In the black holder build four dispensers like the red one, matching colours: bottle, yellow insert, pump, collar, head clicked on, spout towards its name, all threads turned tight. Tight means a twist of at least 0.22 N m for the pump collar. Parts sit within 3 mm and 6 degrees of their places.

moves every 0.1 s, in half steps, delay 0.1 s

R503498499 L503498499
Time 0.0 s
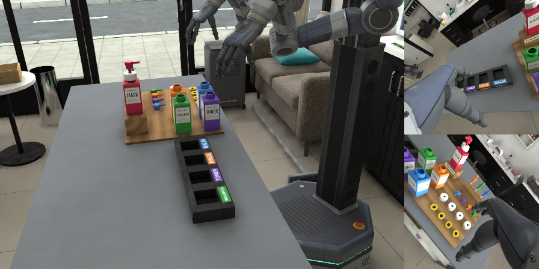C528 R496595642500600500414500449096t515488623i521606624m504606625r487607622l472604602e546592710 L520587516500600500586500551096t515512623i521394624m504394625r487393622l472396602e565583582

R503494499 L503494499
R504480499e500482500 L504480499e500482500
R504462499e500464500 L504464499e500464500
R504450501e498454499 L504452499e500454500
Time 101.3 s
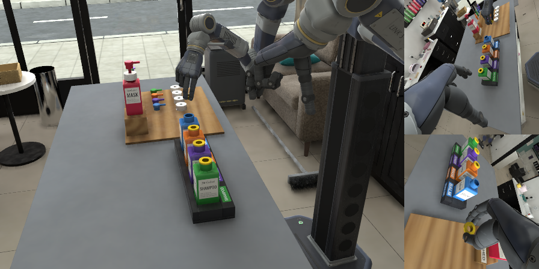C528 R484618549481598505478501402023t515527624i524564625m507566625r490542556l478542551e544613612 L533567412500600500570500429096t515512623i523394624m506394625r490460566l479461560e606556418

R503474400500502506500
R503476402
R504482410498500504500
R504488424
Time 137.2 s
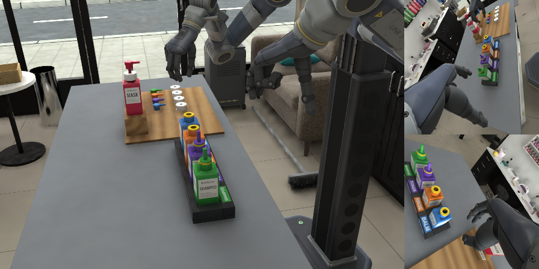C528 R479595535499600499431499427032t515523624i524570625m506571626r490540566l479539559e511596608 L533567412500600500570500429096t515512623i523394624m506394625r490460566l479461560e607556418

R452492594500530500500e520504537
R448490594500530498500e514498533
R444490589502528498500e511492531
R440494587502528500500e509492528
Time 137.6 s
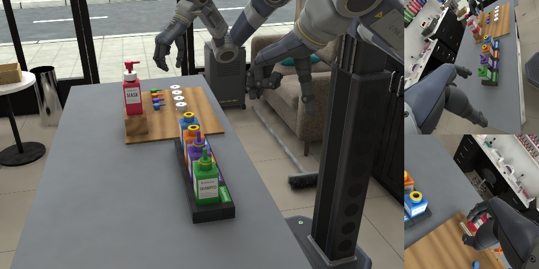C528 R468593555500600499417499445032t515523624i524570625m506571626r490540566l479539559e516597617 L533567412500600500570500429096t515512623i523394624m506394625r490460566l479461560e606556418

R436498585500526500500
R434502581500524500500
R432514577500520500500
R433526573500518500500
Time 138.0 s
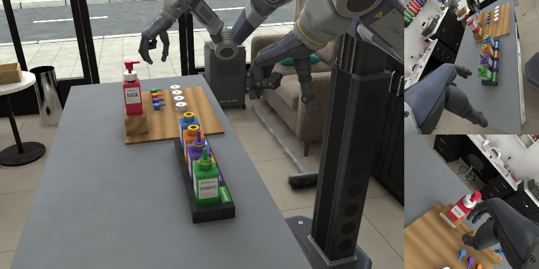C528 R454593572500600500408500461032t515523624i524570625m506571626r490540566l479540559e517595622 L533567412500600500570500429096t515512623i523394624m506394625r490460566l479461560e607556418

R431534571500514502500
R429534567502512502500e501492514
R435530559502510502500
R446526548
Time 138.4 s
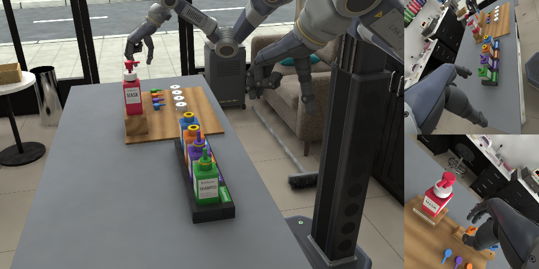C528 R438601587500600500404501471032t515523624i524570625m506571626r490540566l479540559e518595625 L533567412500600500570500429096t515512623i523394624m506394625r490460566l479461560e607556418

R458522536500502502500
R469520525
R479516515
R490512510500500500500
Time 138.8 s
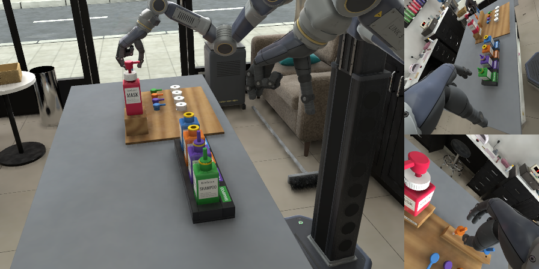C528 R429606594500600500404500472032t515523624i524570625m506571626r490540566l479540559e517593626 L532567413500600500570500429096t515512623i523394624m506394625r490460566l479461560e607556418

hold
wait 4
R502500500
hold
R502500500
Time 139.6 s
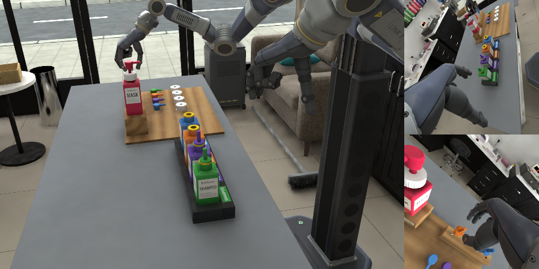C528 R428607595500600500404500473032t515523624i524570625m506571626r490540566l479540559e517593626 L532567413500600500570500429096t515512623i523394624m506394625r490460566l479461560e607556418

hold
hold
R502512500t500505500i500496501m500495500
R502526500
R502538502t500505500i500495500m500494500
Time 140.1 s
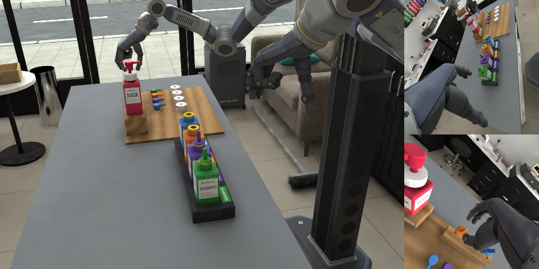C528 R428609595500600500404500472027t515526624i524569626m506568626r490540566l479540559e517593625 L533567413500600500570500429096t515512623i523394624m506394625r490460566l479461560e607556418

R502540502t500504500i500493500m500494500
R502532502t500504500i500493500m500494500
R502520502t500504500i500494500m500494500
R502510502t500504500i500493500m500494500
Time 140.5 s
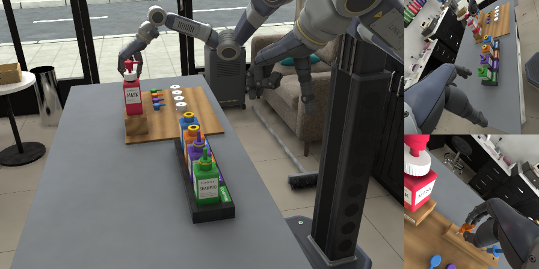C528 R428616595500600500404500473014t515531624i524561626m506560626r490540566l479540559e520597624 L532567413500600500570500429096t515512623i523394624m506394625r490460566l479461560e607556418

Rt500504500i500493500m500494500
Rt499504500i500493499m500495500
Rt500501500i499497499
Rt500505498i499496498m500499499
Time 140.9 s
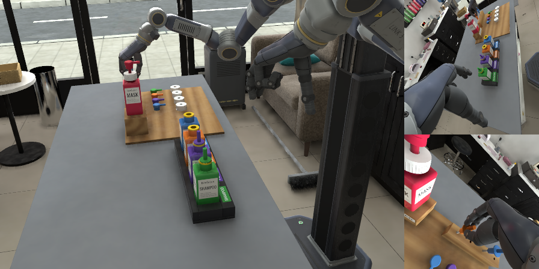C528 R428617595500600500404500472005t515534625i525555626m506554626r490540566l479540559e521597624 L533567412500600500570500429096t515512623i523394624m506394625r490460566l479461560e607556418

R502502502t501510497i498494498m500498498r500501498l500500498
Rt501512496i498493497m500496497r500500497
Rr500500497l501500497
Rt501509497m500497498r500500497
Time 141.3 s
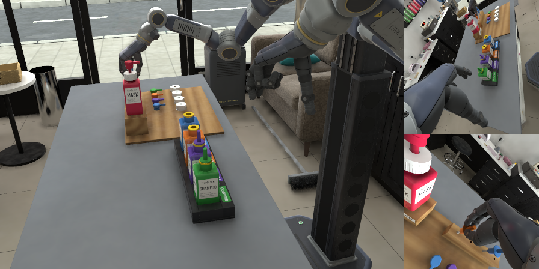C528 R428617595500600500404500472004t515535624i524555626m506554625r490540564l479540557e521597624 L533567412500600500570500429096t515512623i523394624m506394625r490460566l479461560e607556418

Rt501507498i498494498m499497499r500500497l501501498
Ri498493498r500500497l500500498
Rt501509498r500500497l500500498
R502498502t501510497i498492497m500496498l500500498
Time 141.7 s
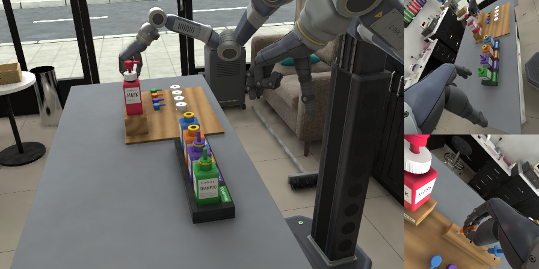C528 R428617595500600500404500472004t515535624i524555626m506554625r490540560l479540554e521597624 L533567412500600500570500429096t515512623i523394624m506394625r490460566l479461560e607556418

R502488502r500501498l500501498
R502474502t501508497m500497498r500501498l500501498
R502452500t501507498i498493498m500498499e481478513
R502434500r500501499l500501499
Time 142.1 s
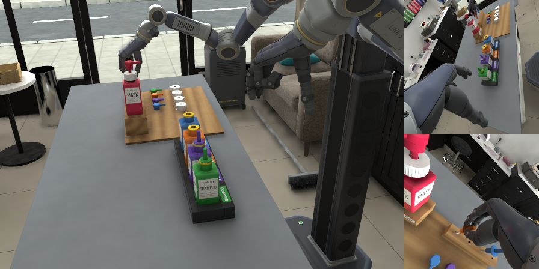C528 R428614595500600500404500473004t515535624i524555626m506554625r490541557l478541552e520596624 L532567413500600500570500429096t515512623i523394624m506394625r490460566l479461560e607556418

R502416502
R506406498r499502499
R523414481
R542434462500498500500t500505499i500498499m500496499
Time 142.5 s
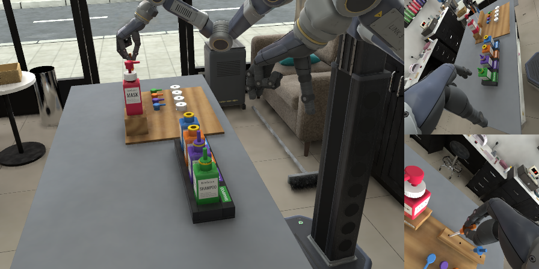C528 R429595594500600500404500473001t516536624i523551625m506555625r490542556l478542551e513589627 L532567413500600500570500429096t515512623i523394624m506394625r490460566l479461560e607556418

R559458445500492500500t500506498i500498499m500495498r500500501e494496498
R569476433500488500500t500508498e500504494
R571486427500484498500t500509497i499497499m500494497r500501500
R570486425500480498500t500510497
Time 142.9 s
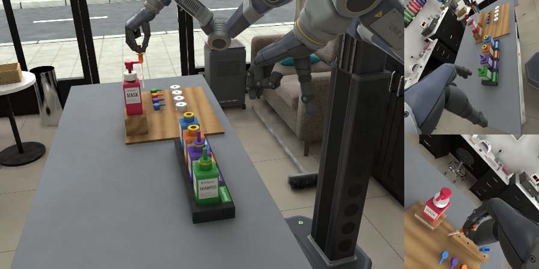C528 R442587581499600500406500466001t516537624i523551625m506554625r490542557l478542551e512588626 L533567412500600500570500429096t515512623i523394624m506394625r490460566l479461560e607556418

R566486423498476500500m499493497
R564486421498472500500r500500499
R562486421500470498500
R560486421500468498500e477490477
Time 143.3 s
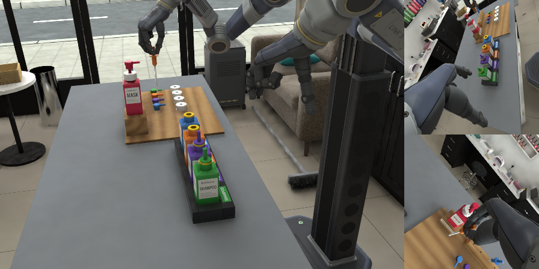C528 R456584563500600500414500449000t516537624i523551625m506554625r490543556l478542551e510589621 L532567412500600500570500429096t515512623i523394624m506394625r490460566l479461560e607556418

R556486419500466500500e475486473
R554486416500466500500e474486465
R552486414498466500500e472484459
R550486412498466500500
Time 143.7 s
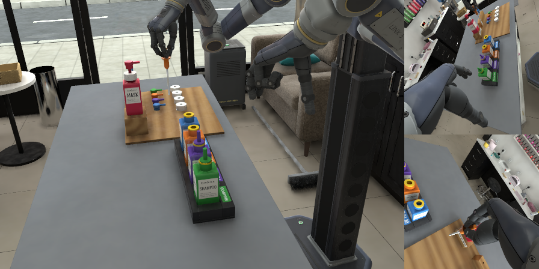C528 R468581545500600501429500429000t516537624i523551625m506554625r490543556l478542551e505586615 L533567412500600500570500429096t515512623i523394624m506394625r490460566l479461560e607556418

R546486412498466500500t499510497
R542486410500468500500
R540488410500470500500
R540488408498474500500
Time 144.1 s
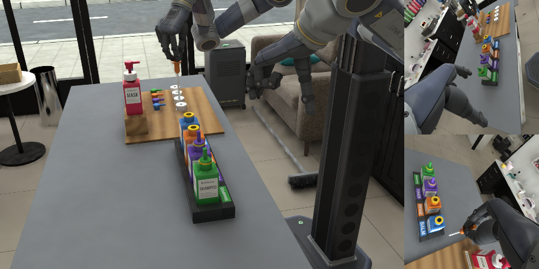C528 R477579525500600501449501414000t516537624i523551625m506554625r490543556l478542551e498582604 L533567412500600500570500429096t515512623i523394624m506394625r490460566l479461560e607556418

R536494408498478500500e481476439
R532502409498482500500
R528504419498486500500
R521506431498490500500t498509496
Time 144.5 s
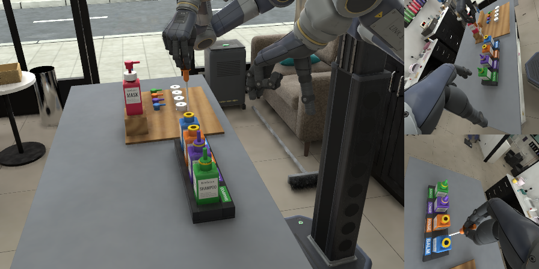C528 R485578504500600500464500407000t516537624i523551625m506554625r490543556l478542551e494577590 L533567412500600500570500429096t515512623i523394624m506394625r490460566l479461560e607556418

R517508445
R514508459500498500500
R509504474t498508498i500499500m500494497
R505502486t498506498m500495497
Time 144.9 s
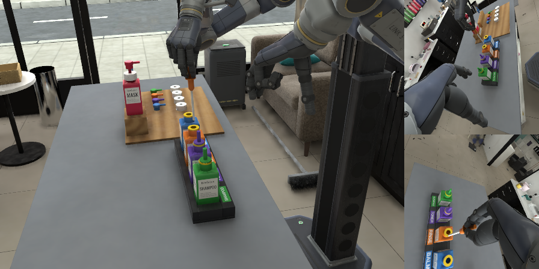C528 R488580492500600501467501406000t516537624i523550625m506554625r490543556l478542551e494575580 L533567412500600500570500429096t515512623i523394624m506394625r490460566l479461560e607556418

R502502496
hold
hold
hold
R502498502
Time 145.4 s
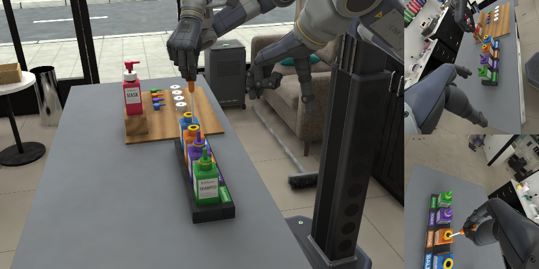C528 R488580491500600500467500406001t515536624i523550625m506554625r490543556l478542551e494575578 L533567412500600500570500429096t515512623i523394624m506394625r490460566l479461560e607556418

hold
R502502500496500502500
R504508500
R504518502498500500500
R502526502498500500500
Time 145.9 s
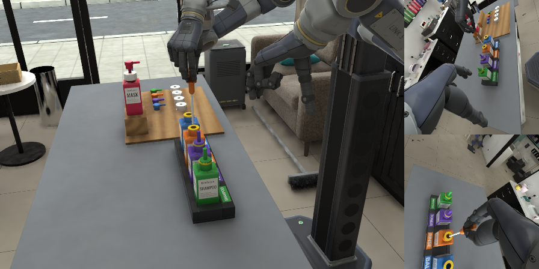C528 R489582490499600499467499406001t515536624i523550625m506554625r490543556l478542551e495576579 L533567412500600500570500429096t515512623i523394624m506394625r490460566l479461560e607556418

R502540502
R502556502e513528519
R500568502
R502572504
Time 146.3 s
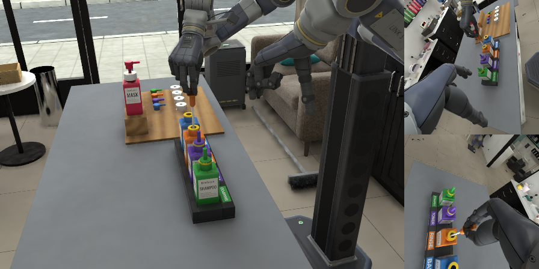C528 R489590490500600498467498406001t515536624i523550625m506554625r490543556l478542551e497581582 L533567412500600500570500429096t515512623i523394624m506394625r490460566l479461560e607556418

R502564504
R502552502
R502540502
R502532502
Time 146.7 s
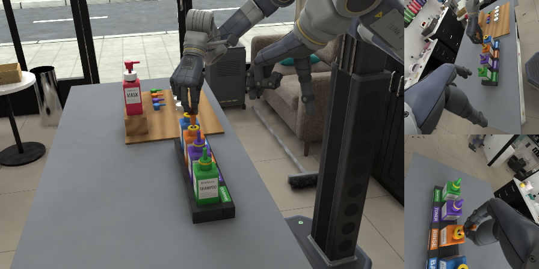C528 R489605490500600498467498406001t515536624i523550625m506554625r490543556l478542551e502589585 L533567412500600500570500429096t515512623i523394624m506394625r490460566l479461560e607556418

R500528502
R500528504
R502524504
R502518502
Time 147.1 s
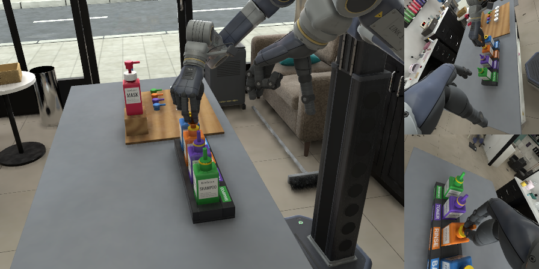C528 R488612490500600498467498406001t515536624i523550625m506554625r490543556l478542551e505593587 L533567412500600500570500429096t515512623i523394624m506394625r490460566l479461560e607556418

R502512502
R502506502
hold
hold
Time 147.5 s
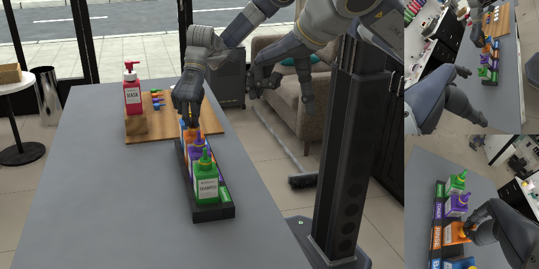C528 R488615490499600498467498406001t515536624i523550625m506554625r490543556l478542551e506594587 L533567412500600500570500429096t515512623i523394624m506394625r490460566l479461560e607556418

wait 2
Rt499503499m500497499
R502494502t501500500i500499500m500499500
R502484502t500499500i500502500m500502500
R502472502t500498500i500504500m500503500
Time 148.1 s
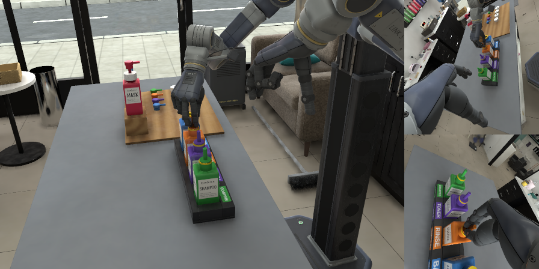C528 R488614490500600498467498406002t515535624i523550625m506554625r490543556l478542551e506594587 L533567412500600500570500429096t515512623i523394624m506394625r490460566l479461560e607556418

R502454504t499496500i500505500m500504500
R499440512t499492500i501513500m500509500r500499502l500499501e474468495
R494444542t500489500i500516500m500513500r500500504l500500503
R489458574500504500500t500493500i500513500r500499504l500499504
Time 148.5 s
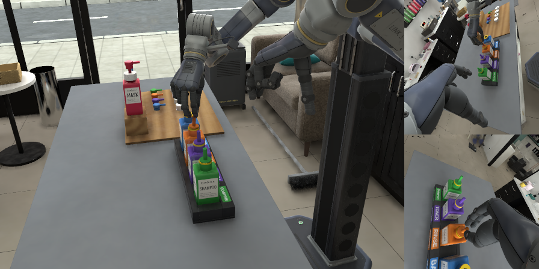C528 R488605491499600498467498406012t515531624i524557625m506560625r490543557l478542551e502590586 L533567412500600500570500429096t515512623i523394624m506394625r490460566l479461560e607556418

R484480593500506498500t500496500r500497504
R481496603500508498500r500498504l501498505
R477502605500512500500r500499505l501498503e531524570
R475504601502516500500l501499503e533520566
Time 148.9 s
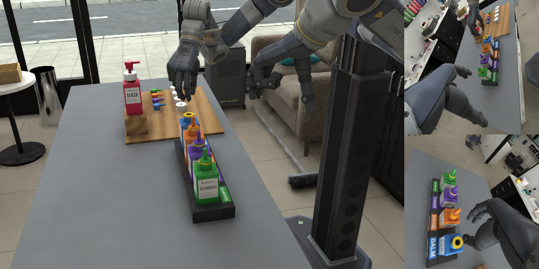C528 R485600509500600498463498407031t515524624i524570625m506570625r490540562l478540556e505593598 L533567413500600500570500429096t515512623i523394624m506394625r490460566l479461560e607556418

R473504601502520500500
R471504601502522500500l500500501
R469504601502522498500
R465502600500524498500
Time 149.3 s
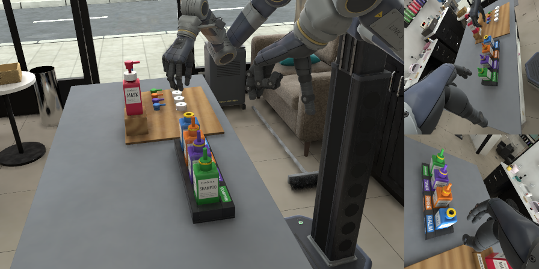C528 R479601531499600498450498413032t515523624i524570625m506570625r490540566l479539559e514598611 L533567412500600500570500429096t515512623i523394624m506394625r490460566l479461560e607556418

R461502598500526500500
R461504598502528500500e532506536
R459504596502528500500
R456502594502530500500
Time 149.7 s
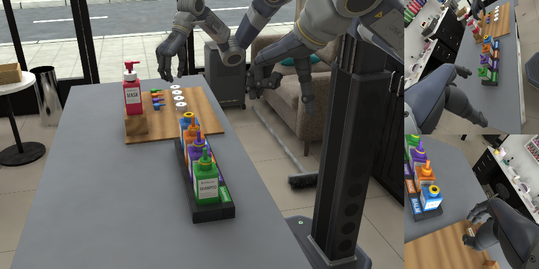C528 R470602552500600498434498425032t515523624i524570625m506570625r490540566l478539559e523601619 L533567412500600500570500429096t515512623i523394624m506394625r490460566l479461560e607556418

R454502594502530500500
R452504594502528500500
R450504592500528500500
R448502590500528500500e503488524
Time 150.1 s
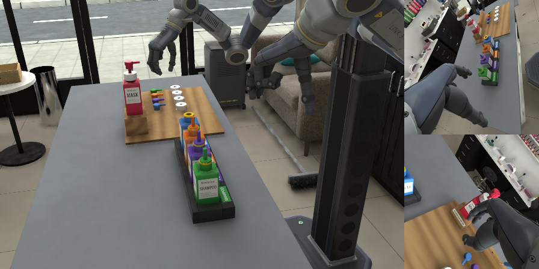C528 R460603573500600499419499441032t515523624i524570625m506570625r490540566l478539559e528602624 L533567412500600500570500429096t515512623i523394624m506394625r490460566l479461560e606556418

R446502590502526500500
R444504587502524500500
R440504585500520500500
R438502583500518502500
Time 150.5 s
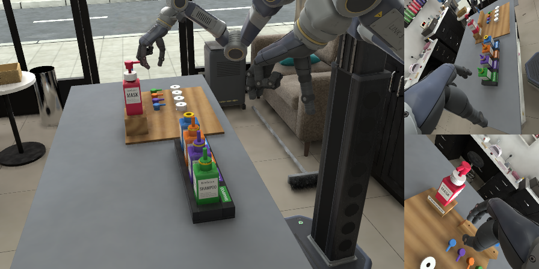C528 R448603592500600500409500458032t515523624i524570625m506570625r490540566l478539559e527599628 L533567413500600500570500429096t515512623i523394624m506394625r490460566l479461560e606556418

R438502581502516502500
R438502579502514500500e475468519
R443502569500510500500e475466519
R451504560500508502500
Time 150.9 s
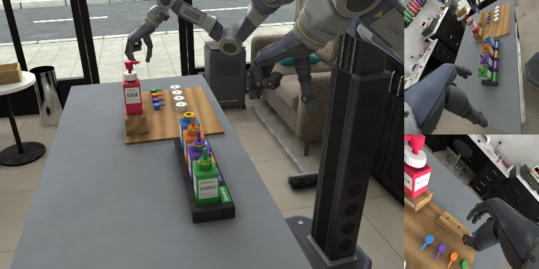C528 R434604610500600500405500469032t515523624i524570625m506570625r490540566l478539559e523593632 L532567413500600500570500429096t515512623i523394624m506394625r490460566l479461560e607556418

R462506546
R470508535
R481508521
R491508512
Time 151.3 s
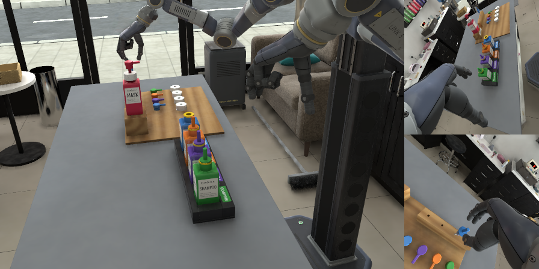C528 R424606620500600500404500473032t515523624i524570625m506570625r490540566l478539559e518588634 L532567413500600500570500429096t515512623i523394624m506394625r490460566l479461560e607556418

R498502506
hold
hold
R502500500
